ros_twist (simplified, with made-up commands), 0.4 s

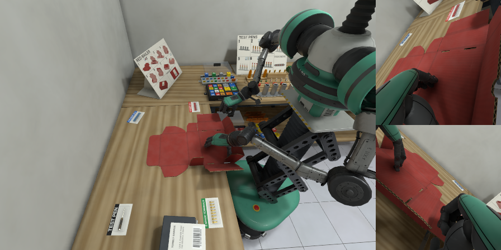R 316 -188 38, 31 7 -95, 93 17 32, 5, tips 16 19 107, 19 33 79, 6 44 74, -10 40 67, -21 39 59. L 387 43 16, 3 -2 -100, -71 70 -4, 96, tips 15 11 122, 21 -105 124, 5 -102 126, -13 -107 122, -28 -103 103. Base. Camera 565 583 713, -3 -72 -69, -100 5 -1

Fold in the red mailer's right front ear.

right_twist: {linear: {x: 0.001, y: 0.053, z: -0.009}, angular: {x: 0.00, y: 0.00, z: 0.00}}
right_gripper: {position: 0.005}
right_thumb: {thumb_x: 0.000, thumb_y: 0.000, thumb_z: 0.000}
right_index: {index_x: 0.000, index_y: 0.000, index_z: 0.000}
right_middle: {middle_x: 0.000, middle_y: 0.000, middle_z: 0.000}
right_ring: {ring_x: 0.000, ring_y: 0.000, ring_z: 0.000}
right_little: {little_x: 0.000, little_y: 0.000, little_z: 0.000}
left_twist: {linear: {x: 0.000, y: 0.000, z: 0.003}, angular: {x: 0.00, y: 0.00, z: 0.00}}
left_gripper: {position: 0.085}
left_thumb: {thumb_x: 0.000, thumb_y: 0.000, thumb_z: 0.000}
left_index: {index_x: 0.000, index_y: 0.000, index_z: 0.000}
left_middle: {middle_x: -0.002, middle_y: -0.007, middle_z: -0.002}
left_ring: {ring_x: 0.000, ring_y: 0.000, ring_z: 0.000}
left_little: {little_x: 0.000, little_y: 0.000, little_z: 0.000}
cmd_vel: {linear: {x: 0.000, y: 0.000}, angular: {z: 0.000}}
